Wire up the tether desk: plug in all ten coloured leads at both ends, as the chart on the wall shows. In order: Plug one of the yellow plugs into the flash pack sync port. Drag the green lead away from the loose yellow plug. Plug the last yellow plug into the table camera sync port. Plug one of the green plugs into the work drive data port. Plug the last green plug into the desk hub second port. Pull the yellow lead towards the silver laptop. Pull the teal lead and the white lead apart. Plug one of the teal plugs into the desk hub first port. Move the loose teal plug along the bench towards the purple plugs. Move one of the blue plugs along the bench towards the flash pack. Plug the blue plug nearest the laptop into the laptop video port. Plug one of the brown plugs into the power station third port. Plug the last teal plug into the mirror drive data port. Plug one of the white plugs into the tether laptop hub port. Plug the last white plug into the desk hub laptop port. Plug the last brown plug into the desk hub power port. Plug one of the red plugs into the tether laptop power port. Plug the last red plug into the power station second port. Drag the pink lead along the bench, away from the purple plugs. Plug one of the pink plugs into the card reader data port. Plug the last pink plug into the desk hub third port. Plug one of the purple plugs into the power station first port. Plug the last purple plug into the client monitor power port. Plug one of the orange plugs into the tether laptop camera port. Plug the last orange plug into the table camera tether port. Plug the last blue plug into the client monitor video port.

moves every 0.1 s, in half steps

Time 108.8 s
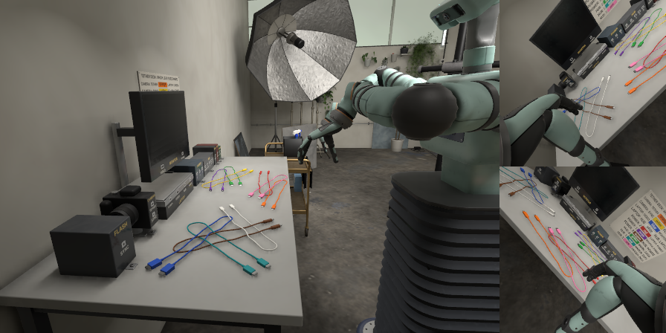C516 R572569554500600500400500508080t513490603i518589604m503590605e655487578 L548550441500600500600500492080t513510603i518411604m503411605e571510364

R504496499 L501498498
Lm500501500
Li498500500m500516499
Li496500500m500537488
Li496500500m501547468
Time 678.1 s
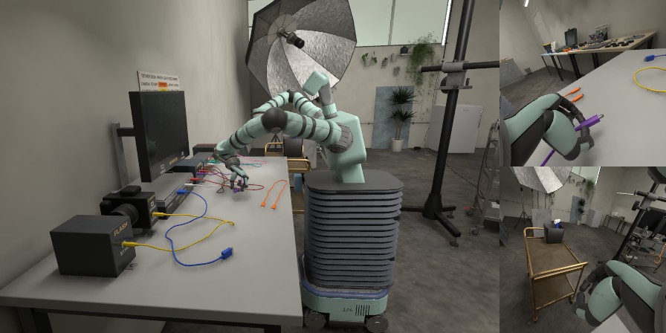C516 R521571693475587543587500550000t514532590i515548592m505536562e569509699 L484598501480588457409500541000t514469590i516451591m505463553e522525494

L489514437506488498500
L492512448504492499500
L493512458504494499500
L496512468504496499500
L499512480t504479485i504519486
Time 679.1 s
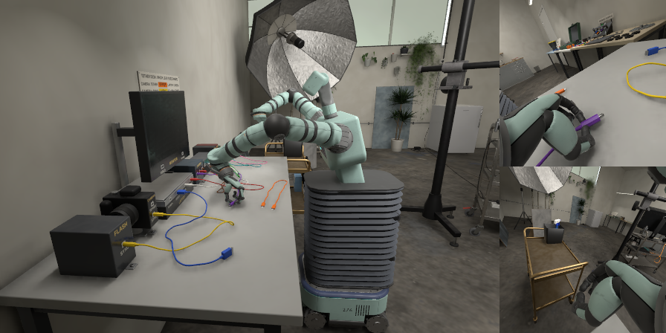C516 R521571693475587543587500550000t514532590i515548592m505536562e569509699 L481604488486591460406500534000t516469590i517451592m505462552e524531489

hold
hold
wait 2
L502496501
hold
hold
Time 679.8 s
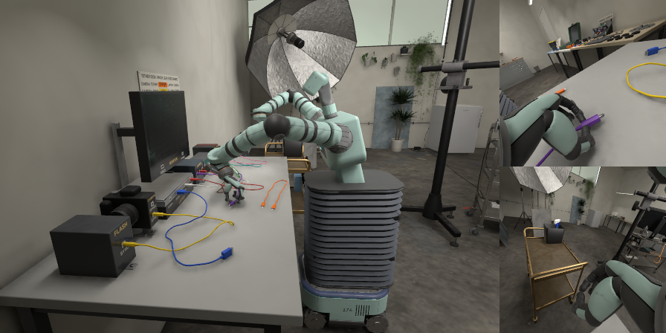C516 R521571693475587543587500550000t514532590i515548592m505536562e569509699 L481604488486591460406500534000t516469590i517451592m505462552e524531489

hold
L502504499
L504510499
L502508499
L502504499
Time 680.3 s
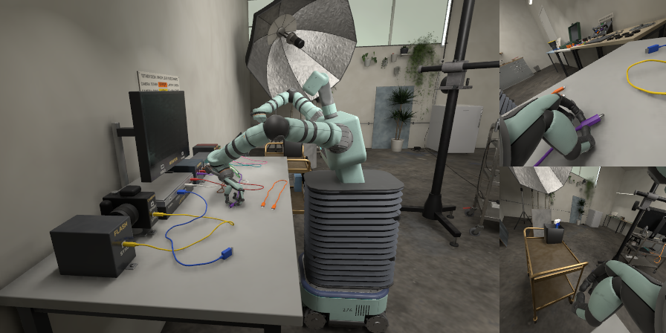C516 R521571693475587543587500550000t514532590i515548592m505536562e569509699 L481606488486591460406500534000t516469590i517451592m505462552e523532489

hold
hold
Lt502490495i500509495m500500501
L502498499t501497499i500503499m500500501
Lt500501500i501500500m500500499
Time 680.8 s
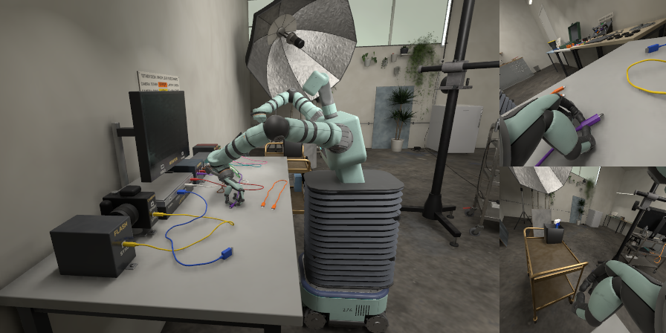C516 R521571693475587543587500550000t514532590i515548592m505536562e569509699 L481606488486591460406500534001t516470591i516451592m505462552e523532489

Lt500501500i501499500m500500499
Lt500502500i501498500
Lt500502500i500498500
Lt499506500i499494499m500501502
Lt498508501i498493499m500501505
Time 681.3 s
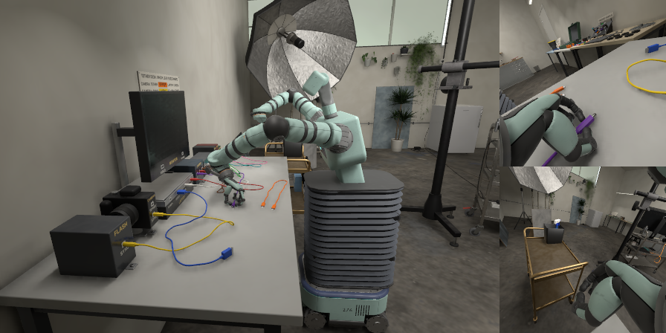C516 R521571693475587543587500550000t514532590i515548592m505536562e568509699 L481607488486591460406500534007t516474590i517446591m505462552e523532489

Lt498508501i498495500m500502508
Lt498507500m500501507
Lt498505500i499500500m500500505
Lt498502500m500500504
Lt500495499i500504499m500500501
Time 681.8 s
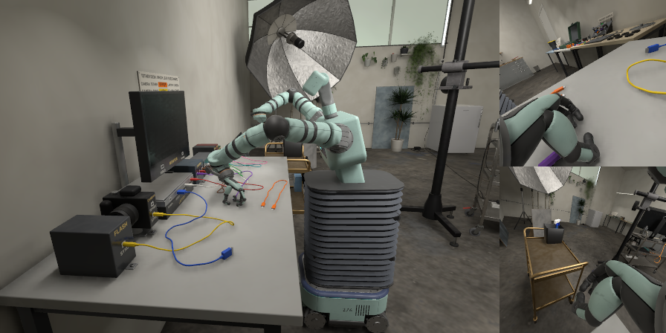C516 R521571693475587543587500550000t514532590i515548592m505536562e568509699 L481606488485591460406500534014t514480590i515443591m505464562e523532489

L501496498489502505500t501490498i501508497m500500498
L501494496478502510500t501485495i502512494
L501492496472502510500t500502501i499497501m500500501
L501494496472500510500
L501496496472500512500
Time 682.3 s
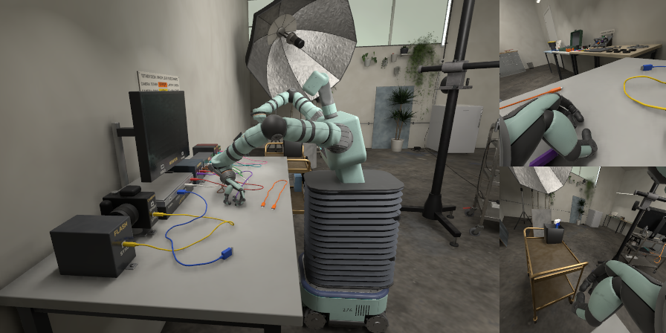C516 R521571693475587543587500550000t514532590i515548592m505536562e569509699 L480605486477578442406499535009t515476590i515445591m505464561e522532492

L501496496473502509500m500500501
L501498496485502506500
L501500498
L504502499
L502504499
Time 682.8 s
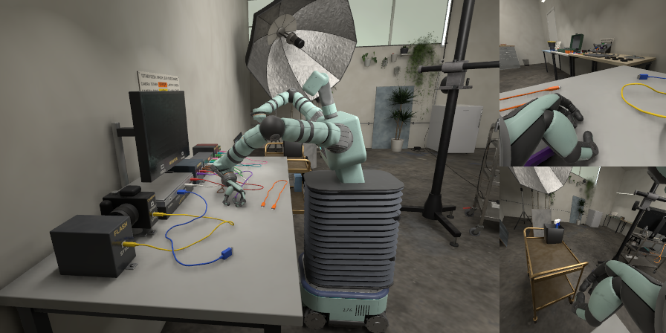C516 R521571693475587543587500550000t514532590i515548592m505536562e569509699 L480606485474571435407499536012t514478590i514443591m505464562e520533495

hold
Li500500501
hold
hold
L503482505500496500500
L505466517500492500500
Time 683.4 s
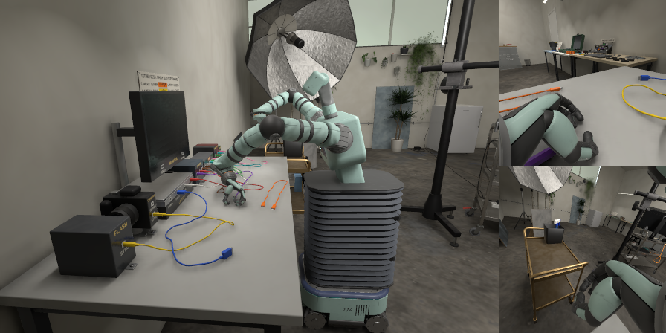C516 R521571693475587543587500550000t514532590i515548592m505536562e568509699 L480604486475571434406499534012t514478590i514443592m505464562e520532495

L505462542500488500500
L508466566500484500500
L510474576500482500500
L508482577500482500500
L506488561500486500500
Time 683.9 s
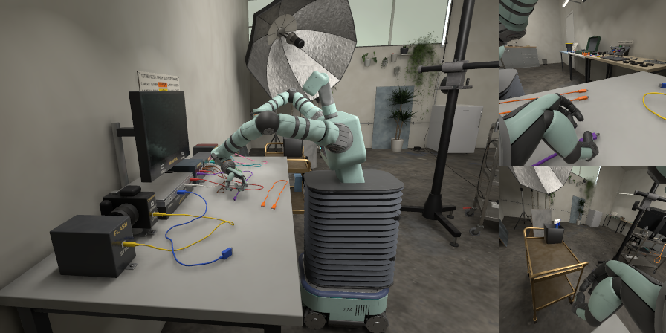C516 R521571693475587543587500550000t514532590i515548592m505536562e568509699 L482597505485571431402499520012t514478590i514443592m505464562e517529506

L507490542500490500500
L506492523500494500500
L503494510
L501496504
L502498501
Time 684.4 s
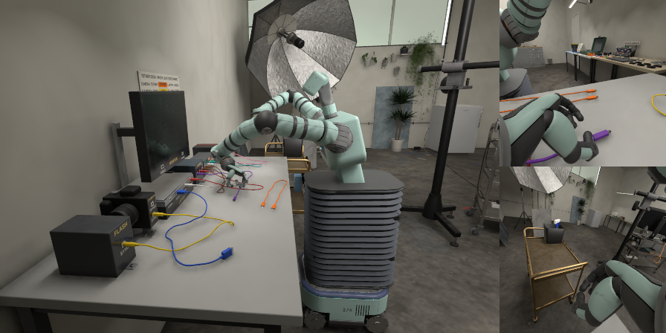C516 R521571693475587543587500550000t514532590i515548592m505536562e569509699 L483596510488571431401499516012t514478590i514443592m505464562e516529511

hold
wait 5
L503498497
hold
hold
hold
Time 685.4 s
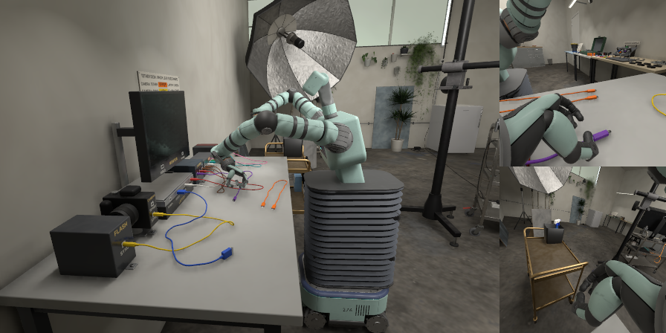C516 R521571693475587543587500550000t514532590i515548592m505536562e569509699 L483596510488571431401499516012t514478590i514443592m505464562e516529510

L500510485499496498500
L498522469499494498500
L497528466
L497528468
L501524479
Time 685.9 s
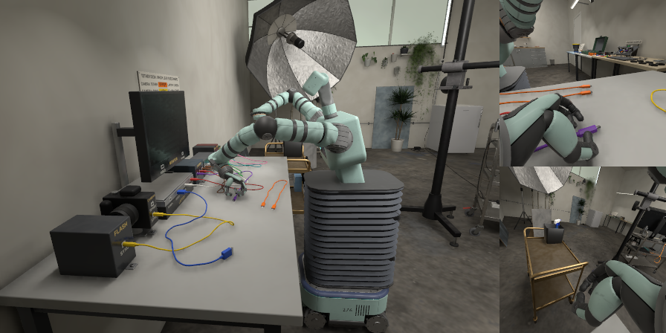C516 R521571693475587543587500550000t514532590i515548592m505536562e569509699 L482603502491571430401501514012t514478590i514443592m505464562e515534508

L502518493
L504512499
L502506499
hold
hold
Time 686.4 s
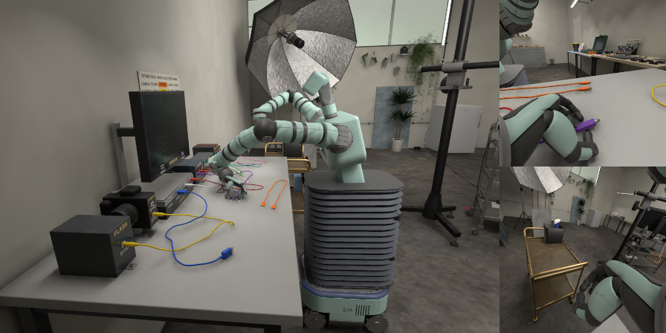C516 R521571693475587543587500550000t514532590i515548592m505536562e569509699 L482606502490571430401500514012t514478590i514443592m505464562e515537508

Lt500498500i500503500
Lt500495500i500505500
L504498499i500505500
Li501505500
Lt500498500i501505500
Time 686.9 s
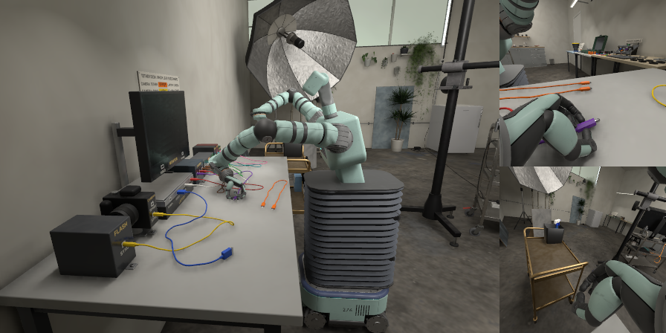C516 R521571693475587543587500550000t514532590i515548592m505536562e569509699 L482606502490571430401500514004t515473590i515449592m505464562e515537508

Li501505500
Lt500498500i500505500
Lt501497498i501505497
Lt502487493i503514491m500500498
Lt502482490i504517488m500500497
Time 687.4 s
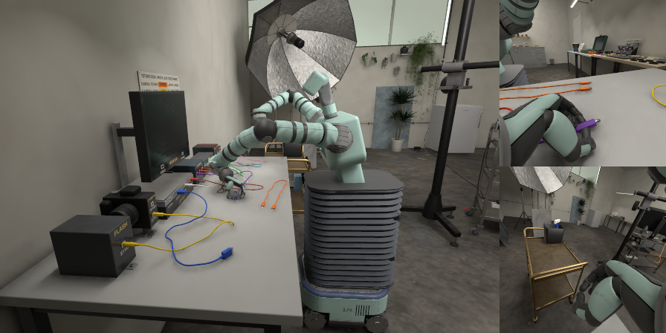C516 R521571693475587543587500550000t514532590i515548592m505536562e569509699 L482606502490571430401500514001t515472590i516454591m505464561e515537508

Lt502483491
Lt502485492i503514491m500500497
Lt501489495i502511494
Lm500500497
hold
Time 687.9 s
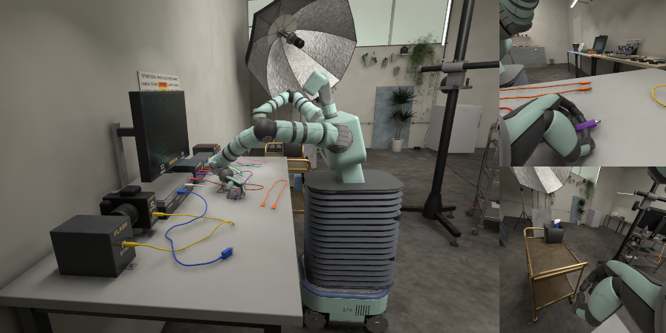C516 R521571693475587543587500550000t514532590i515548592m505536562e569509699 L482606502490571430401500514001t514472590i516454592m505464556e515537508

L502496499t502488494m500500497
L502484499
L504468499500502500500
L504448499500512500500m500499499
L504434499502524499500
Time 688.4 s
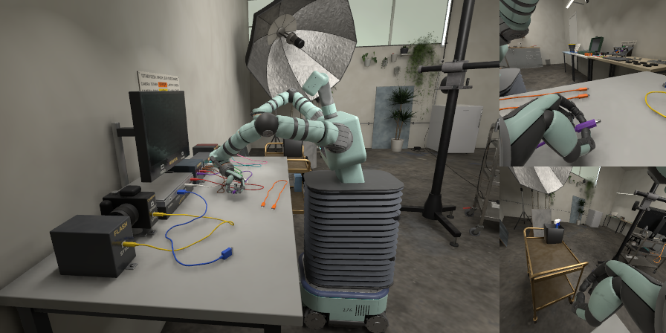C516 R521571693475587543587500550000t514532590i515548592m505536562e569509699 L482598502486571431402500521001t514472590i516454592m505463554e516531507

L500436500502530499500t502487493i502513492m500499499e516454490
L494446502502532499500t502485492i502515490e513462494
L487456506502534499500i502514491
L480460510502536499500t502488494i502511493
L474462511502534499500
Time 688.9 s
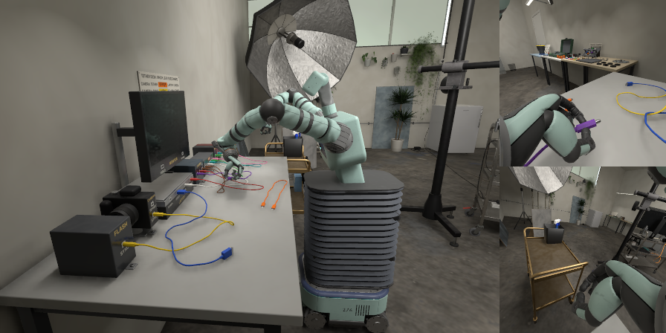C516 R521571693475587543587500550000t514532590i515548592m505536562e569509699 L477585504465573441414500551001t514472590i516454592m505462553e521518504

L472468512499534498500
L470472512501534498500
L468474513502536499500
L467476515502536499500
L465476516502536499500
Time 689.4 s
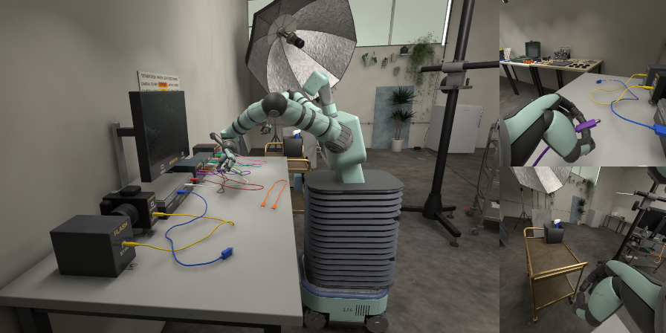C516 R521571693475587543587500550000t514532590i515548592m505536562e569509699 L467578509449574457436500577001t514472590i516454592m505462553e524513505

L466478513502534499500t502487493i502512492
L466478513502534499500t502485492i503515491
L464478514502536499500t502487493i502512492
L464478514501536498500t502485492i503514491
L466476513499536498500t503482490i504516488
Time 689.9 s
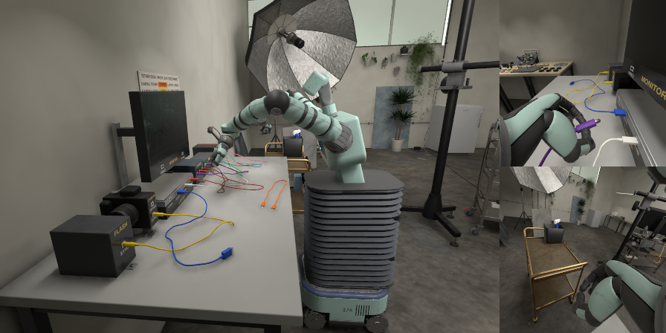C516 R521571693475587543587500550000t514532590i515548592m505536562e569509699 L456573514439576477466500594001t514472590i516454592m505462553e526510503

L464476514500536500500t503480488i504518486
L464478514502536499500t503478486i505520484
L464478512502536499500t503477484i505521482
L462476512502536499500i505521483
L462476514500534500500
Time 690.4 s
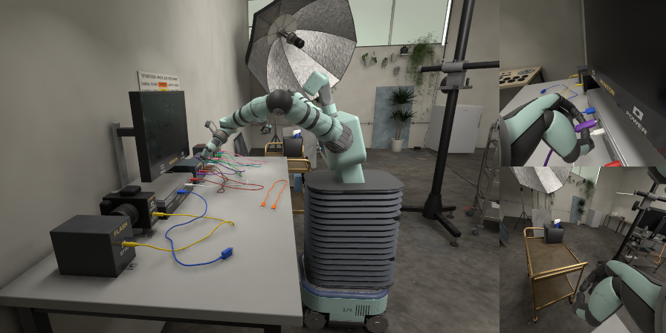C516 R521571693475587543587500550000t514532590i515548592m505536562e569509699 L445567519436577500499500600000t513471590i516454591m505462553e527510499

L464478514500524500500
L468480513502514499500
L478486510500508500500
L489490505
Lt505479486i505520484
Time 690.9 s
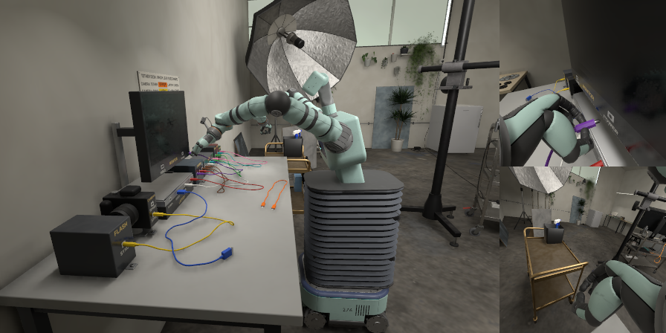C516 R521571693475587543587500550000t514532590i515548592m505536562e569509699 L438564522437578506509500600000t513471590i516454591m505462553e526511501

L502496499t504483489i504517488m500499499
L502496499t503487493i503514492m500499498
Lt502489494i502511493
Lm500501500
hold
